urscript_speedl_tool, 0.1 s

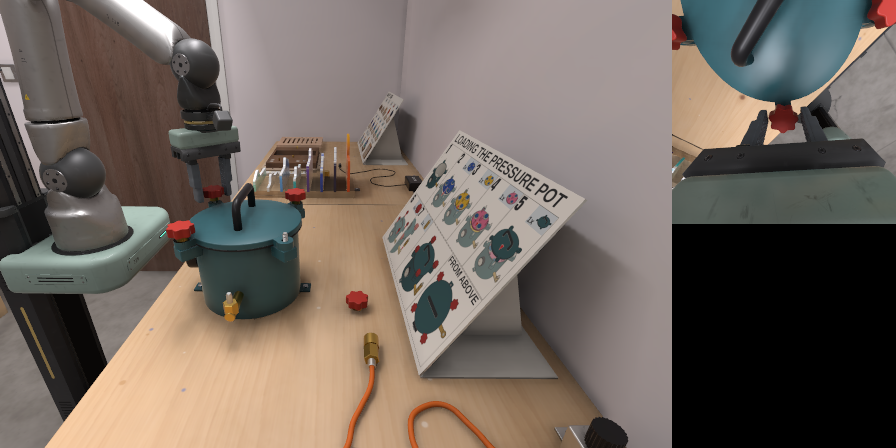R -235 228 640, -1 100 0, -71 0 -71, 47. Base. Camera 396, 0 42 91, 100 -1 0

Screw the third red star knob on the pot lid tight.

speedl(in_tool([0.000, 0.000, 0.000, 0.00, -0.01, 1.00]), a=5)
rq_move(181)
set_base([0.000, 0.000, 0.00])
